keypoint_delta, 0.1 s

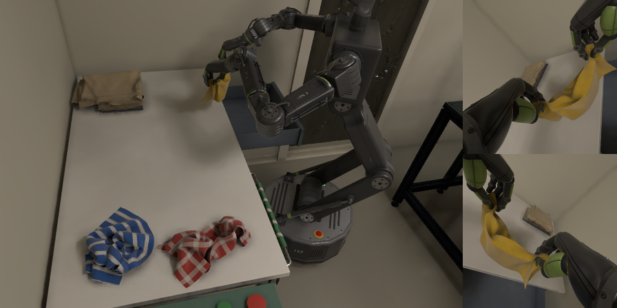R 28 769 1472, -20 98 -1, -98 -20 -6, 0, tips 18 49 120, 23 60 126, 5 55 124, -12 52 122, -28 54 109. L -23 766 1300, -18 98 11, 82 21 -53, 0, tips 17 -49 121, 22 -61 126, 4 -57 124, -12 -54 122, -28 -55 109. Base. Camera 1759, 4 66 75, 100 -6 0

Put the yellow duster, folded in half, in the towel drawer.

R499500501501501499501501499t504530479i496473487m500491495r500500500l500500500 L499500501501501500501501500t505469478i498526488m500510495r500500500l500500500 B463472528
